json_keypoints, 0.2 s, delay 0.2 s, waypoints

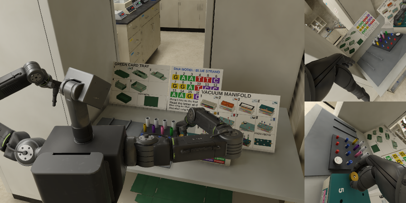R 467 -353 902, -1 -1 -100, 78 62 -2, 20, tips 7 24 104, 20 53 105, 7 60 106, -8 34 53, -18 33 49. L 398 206 1174, 0 0 -100, -91 42 0, 81, tips 13 10 103, 18 -89 104, 3 -90 105, -11 -90 102, -24 -88 86. Base. Camera -674 -291 1780, 86 6 -50, 5 -100 -4
{"right": {"points": [468.6, -352.0, 1021.7, 451.6, -365.4, 902.0, 482.6, -340.7, 901.4], "thumb": [7.1, 24.4, 103.7], "index": [20.0, 53.5, 104.6], "middle": [6.9, 59.8, 106.5], "ring": [-8.3, 33.7, 53.3], "little": [-17.9, 32.9, 48.7]}, "left": {"points": [398.1, 206.5, 1293.6, 352.6, 227.6, 1173.5, 443.8, 185.3, 1173.6], "thumb": [12.7, 10.3, 103.3], "index": [17.7, -89.0, 104.3], "middle": [3.3, -89.5, 105.2], "ring": [-10.5, -90.1, 102.1], "little": [-23.7, -87.9, 85.7]}, "base": [0.0, 0.0, 0.000]}

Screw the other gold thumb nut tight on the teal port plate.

{"right": {"points": [468.7, -353.5, 1022.0, 457.7, -358.5, 902.0, 478.8, -347.6, 902.0], "thumb": [17.1, 46.4, 95.7], "index": [18.1, 43.7, 101.5], "middle": [4.9, 40.8, 98.5], "ring": [-8.3, 33.7, 51.3], "little": [-16.9, 32.9, 46.7]}, "left": {"points": [398.6, 205.9, 1293.5, 353.1, 226.5, 1173.3, 444.8, 185.1, 1173.6]}, "base": [0.0, -0.2, 0.000]}
